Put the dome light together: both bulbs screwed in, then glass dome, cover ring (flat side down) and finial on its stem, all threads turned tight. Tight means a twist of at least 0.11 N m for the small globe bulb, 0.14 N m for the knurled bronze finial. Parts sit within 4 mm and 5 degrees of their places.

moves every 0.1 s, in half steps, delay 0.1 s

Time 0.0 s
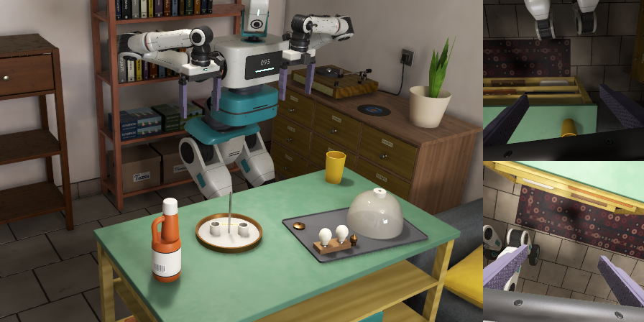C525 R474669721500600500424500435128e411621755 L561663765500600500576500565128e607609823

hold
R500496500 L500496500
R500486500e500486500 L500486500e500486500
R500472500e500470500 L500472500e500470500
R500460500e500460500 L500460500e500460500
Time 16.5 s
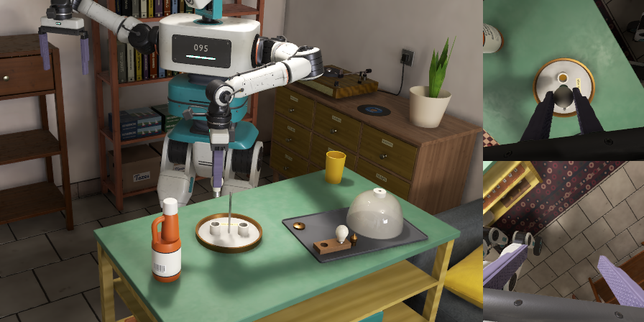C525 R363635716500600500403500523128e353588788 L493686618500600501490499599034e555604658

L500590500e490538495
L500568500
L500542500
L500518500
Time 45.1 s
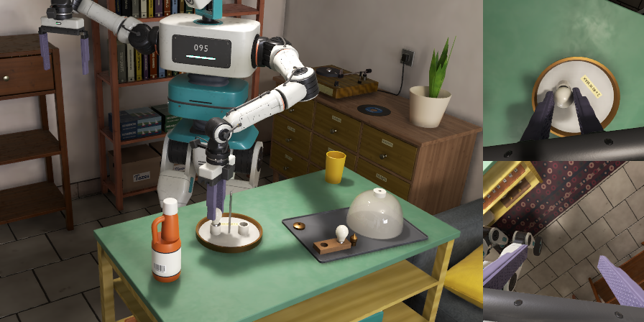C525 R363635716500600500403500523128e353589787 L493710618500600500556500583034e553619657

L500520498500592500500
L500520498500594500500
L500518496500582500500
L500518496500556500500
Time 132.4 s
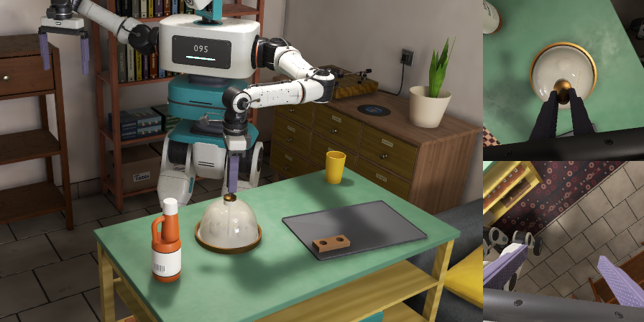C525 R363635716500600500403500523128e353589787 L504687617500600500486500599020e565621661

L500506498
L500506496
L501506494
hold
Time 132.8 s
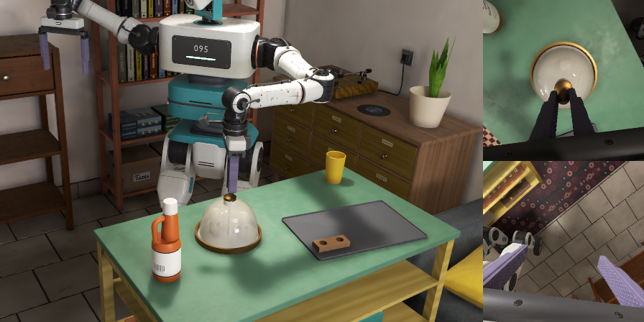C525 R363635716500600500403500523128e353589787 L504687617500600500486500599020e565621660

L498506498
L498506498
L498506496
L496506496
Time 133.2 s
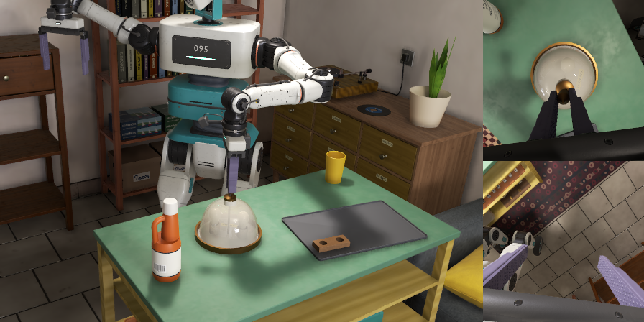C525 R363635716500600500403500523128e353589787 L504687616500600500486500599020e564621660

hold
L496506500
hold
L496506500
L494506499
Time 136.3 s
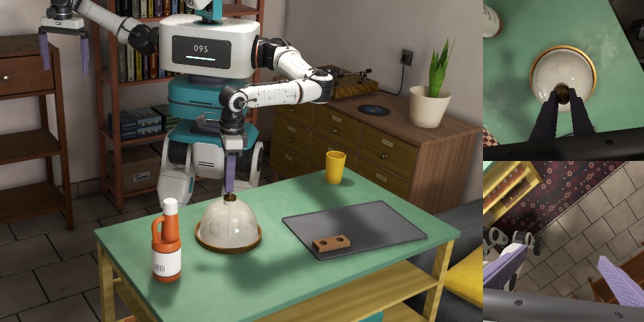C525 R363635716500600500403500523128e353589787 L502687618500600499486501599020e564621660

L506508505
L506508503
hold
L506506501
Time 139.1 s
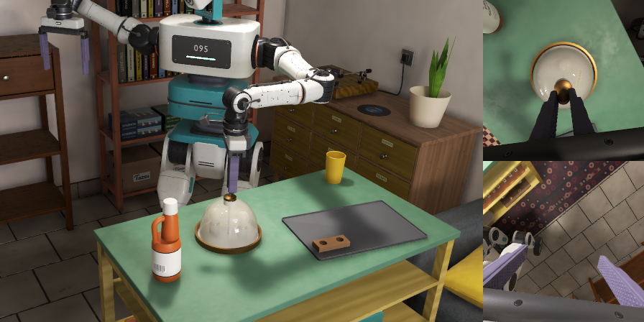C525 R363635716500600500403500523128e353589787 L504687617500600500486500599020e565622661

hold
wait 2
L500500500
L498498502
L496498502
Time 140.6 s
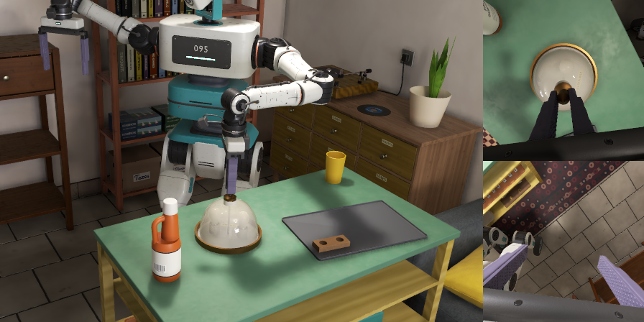C525 R363635716500600500403500523128e353589787 L503688617500600500486500599020e565622660

L502506498
L502508498
hold
L500500498
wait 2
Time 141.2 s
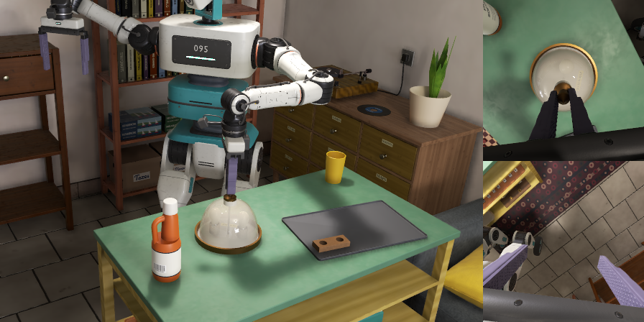C525 R363635716500600500403500523128e353589787 L503688617500600500486500599020e565622660

hold
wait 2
L502502498500546500500
L502504498500592500500
L502506498500608500500
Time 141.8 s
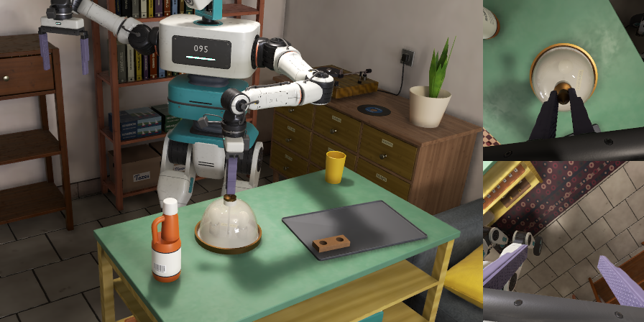C525 R363635716500600500403500523128e353589787 L503688617500600500500500600020e565622660

L500508498500610500500e500496500
L500508498500610500500e500496500
L502508500500610500500e500500500
L502508500500610500500
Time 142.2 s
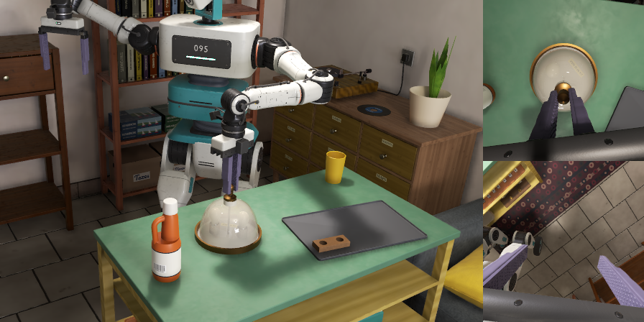C525 R363635716500600500403500523128e353589787 L503688617500600500574500567020e565622660

L502508500500610500500
L502508498500610500500e500500500
L502508498500610500500e502494500
L502508498500610500500e500500500
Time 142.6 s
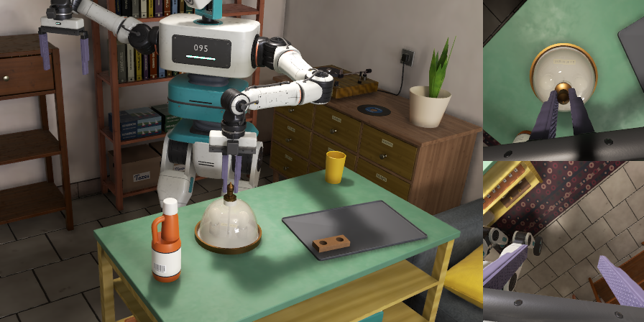C525 R363635716500600500403500523128e353589787 L503689617500600500599500490020e564622660

L502508500500610502500e502502500
L502508500500610502500e502500500
L502508500500610500500e500502500
L502508498500610500500e500502500
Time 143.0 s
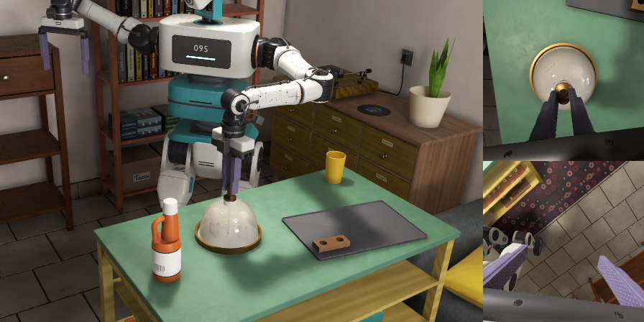C525 R363635716500600500403500523128e353589787 L503689617500600500559500419020e565621660

L502508498500610502500e502500500
L502508498500610502500e502500500
L502508498500610500500e500502500
L502508498500610500500
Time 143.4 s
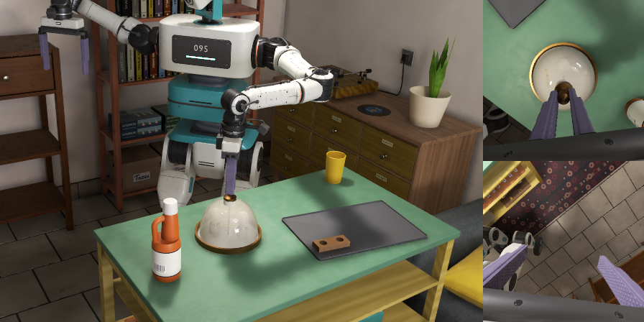C525 R363635716500600500403500523128e353589787 L503689617500600500479500402020e565620660

L502508498500608500500
L502508498500608500500e500498500
L502508498500610502500e502496500
L502508498500610502500e502498500
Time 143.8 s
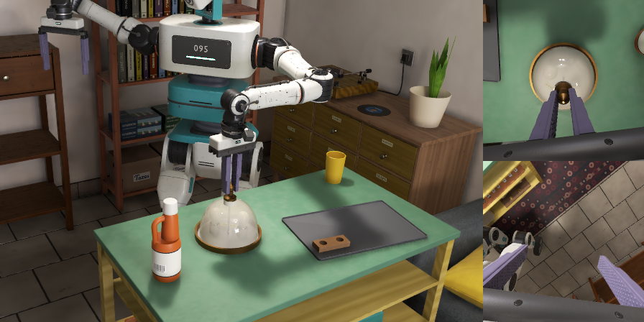C525 R363635716500600500403500523128e353589787 L503689617500600500414500449020e564620660

L502508498500610502500e502500500
L500508498498610502500e502502500
L500508498500606502500e504504502
L500508498500580502500e506502503
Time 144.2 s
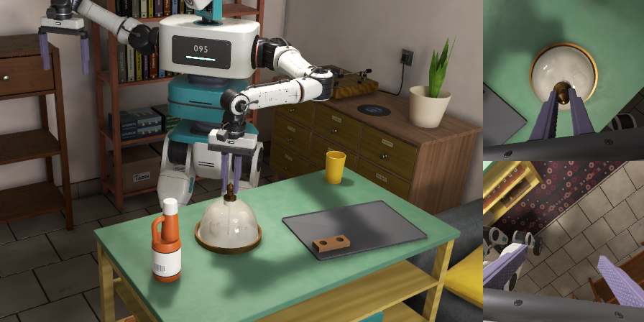C525 R363635716500600500403500523128e353589787 L503689617500600500405500530020e564619660

L502508498500548502500
L502508498500522502500
hold
hold
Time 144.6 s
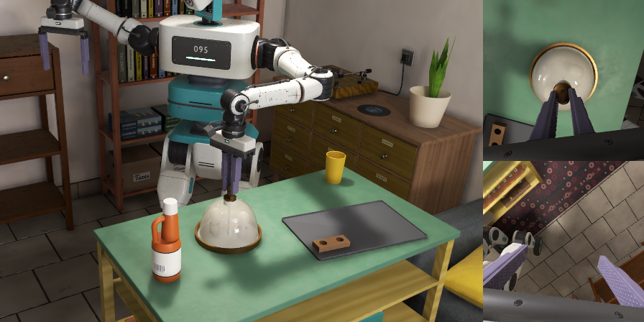C525 R363635716500600500403500523128e353589787 L503689617500600500425500566020e565619660

L500504498500500500510
L500502498
hold
L502500498500492502500
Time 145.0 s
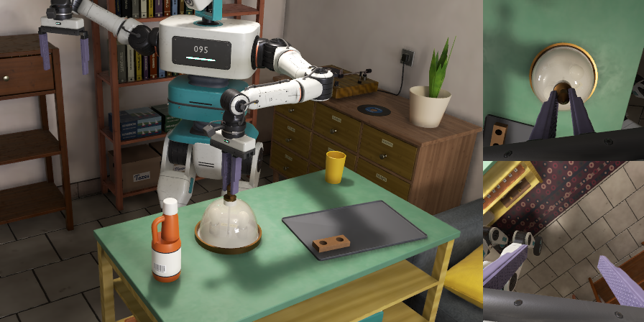C525 R363635716500600500403500523128e353589787 L503689617500600500426500567020e564619660

L502500498500454500500
L500500502500414500500
L498500502500398500500
L500500500500394500500e500498500
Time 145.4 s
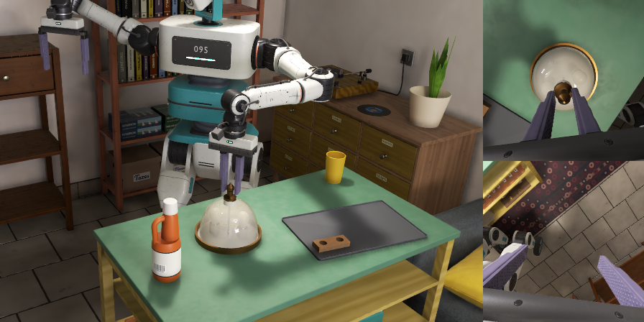C525 R363635716500600500403500523128e353589787 L503689617500600500404500529030e565620660

L500502500500394500500
L500500500500394500500
L500502500502394500500e500498500
L500500500502394500500
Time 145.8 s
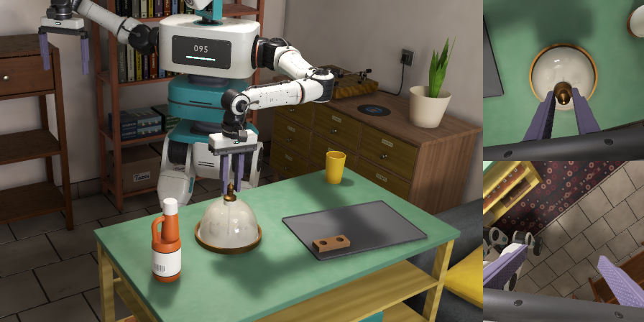C525 R363635716500600500403500523128e353589787 L503689617500600500413500450030e565620660

L500498500500394498500
L500500500500394498500
L500502500500394500500
L500500500500394500500e500500500
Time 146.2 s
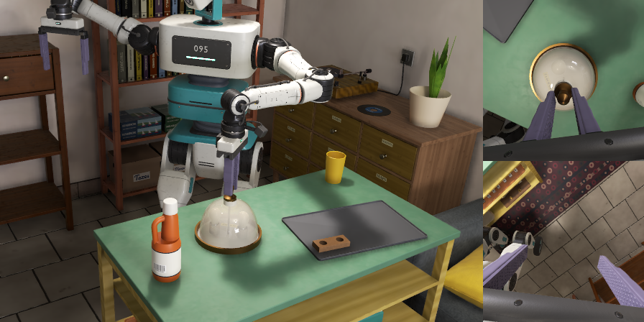C525 R363635716500600500403500523128e353589787 L503689617500600500477500403030e565621660

L500500500500394500500
L500500500500394500500
L500500500502394500500e500498500
L500500500502394500500
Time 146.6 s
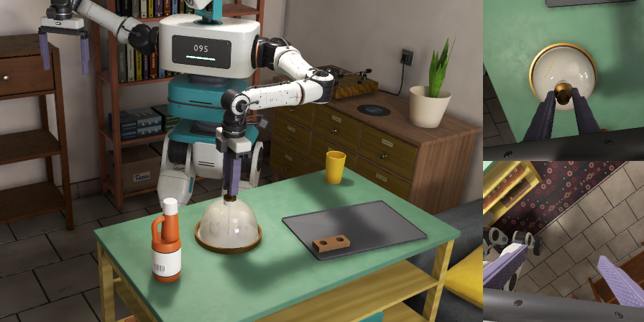C525 R363635716500600500403500523128e353589787 L503689617500600500555500416030e565621660

L500500500500394500500
L500500500500394500500
L500500500500394500500e500500500
L500500500500394500500
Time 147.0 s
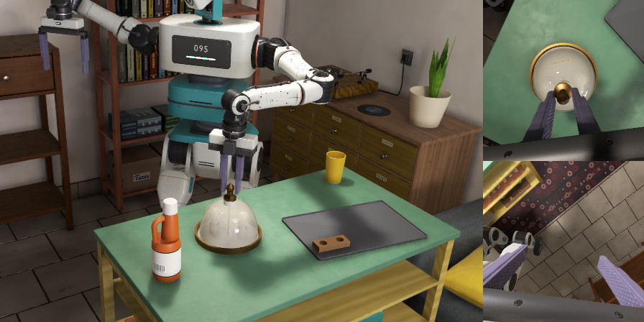C525 R363635716500600500403500523128e353589787 L503689617500600500598500482030e565622660

L500500500502394500500
L500502500502394500500e500500500
L500500500500394500500
L500498500500394500500
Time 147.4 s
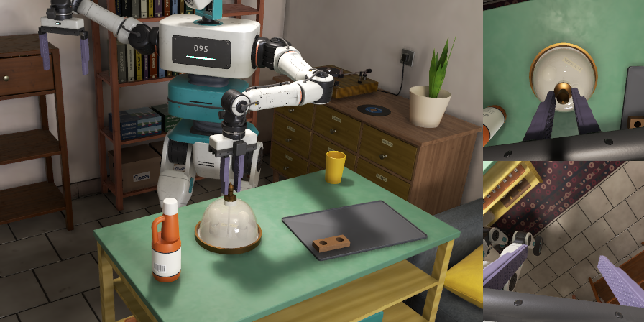C525 R363635716500600500403500523128e353589787 L503689617500600500580500559030e565622660

L500500500500394500500
L500502500500394498500e498500500
L500500500502394500500
L500498500500402500500
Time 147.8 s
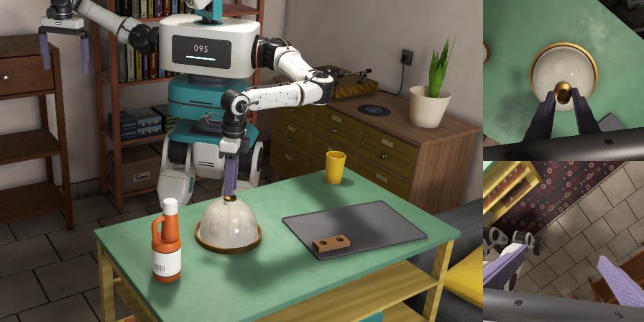C525 R363635716500600500403500523128e353589787 L503689617500600500512500599030e565622660

L500500500500440500500
L498500500500480500500
hold
hold
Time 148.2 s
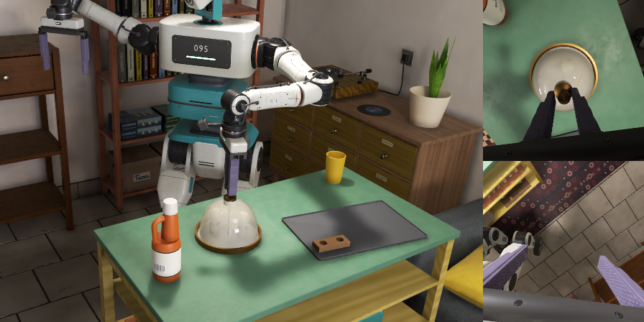C525 R363635716500600500403500523128e353589787 L503689617500600500475500597030e565623660

L500500500500500500470
hold
hold
hold
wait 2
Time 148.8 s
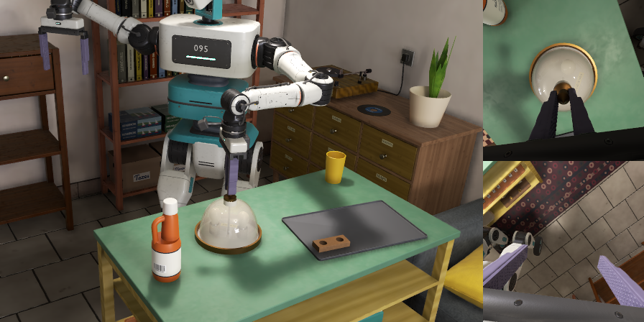C525 R363635716500600500403500523128e353589787 L503689617500600500475500597020e564623660

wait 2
L500502500500508500500
L500502500500546500500e502492500
L500504500500588500500
L500506500500606500500
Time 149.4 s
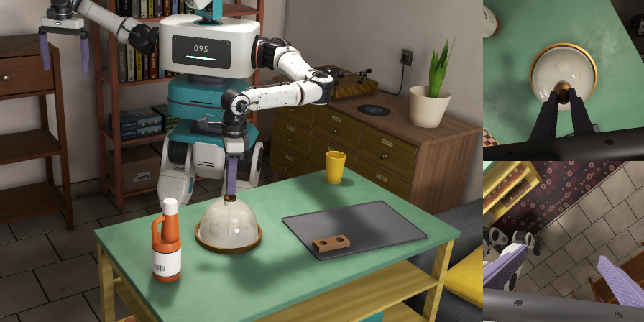C525 R363635716500600500403500523128e353589787 L503689617500600500500500600020e564622660

L500508500500608502500
L500508500500610502500e502498500
L500508500500610500500e500496500
L500508500500610500500e500498500
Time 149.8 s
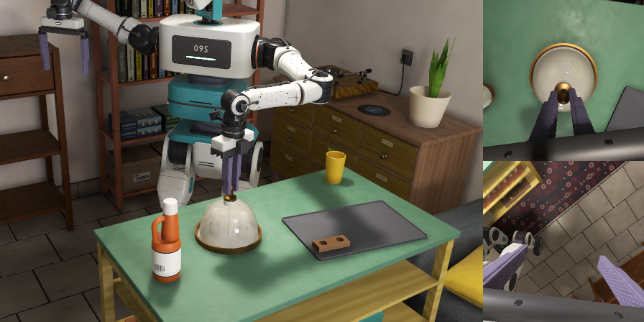C525 R363635716500600500403500523128e353589787 L503689617500600500574500567020e564622660

L500508500500610502500e506500503
L500508500500608502500e502500500
L500508500500608502500
L500508500500610502500
